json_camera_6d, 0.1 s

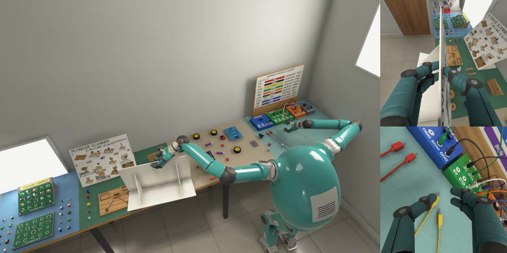R 813 -3 2065, -30 6 95, 31 -94 15, 26, tips 0 -22 145, 12 21 146, -12 21 146. L -211 221 1433, -72 59 36, -16 -65 74, 0, tips 0 5 145, 12 -11 145, -12 -6 145. Base. Camera 2305, -8 -75 -66
{"right": {"position": [0.813, -0.003, 2.065], "rotation": [-0.903, -0.342, -0.261, 0.310, -0.938, 0.155], "gripper": 0.026, "thumb": [0.000, -0.022, 0.145], "index": [0.012, 0.021, 0.146], "middle": [-0.012, 0.021, 0.146]}, "left": {"position": [-0.211, 0.221, 1.433], "rotation": [-0.670, -0.478, -0.567, -0.159, -0.654, 0.740], "gripper": 0.000, "thumb": [0.000, 0.005, 0.145], "index": [0.012, -0.011, 0.145], "middle": [-0.012, -0.006, 0.145]}, "base": [0.000, 0.000, 0.000]}

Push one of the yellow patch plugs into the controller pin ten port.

{"right": {"position": [0.813, -0.001, 2.065], "rotation": [-0.751, -0.594, -0.287, 0.572, -0.803, 0.166], "gripper": 0.026, "thumb": [0.000, -0.022, 0.145], "index": [0.012, 0.021, 0.146], "middle": [-0.012, 0.020, 0.146]}, "left": {"position": [-0.210, 0.220, 1.432], "rotation": [-0.670, -0.479, -0.567, -0.160, -0.653, 0.740], "gripper": 0.000, "thumb": [0.000, -0.021, 0.128], "index": [0.012, 0.010, 0.134], "middle": [-0.012, 0.021, 0.128]}, "base": [0.000, 0.000, 0.000]}
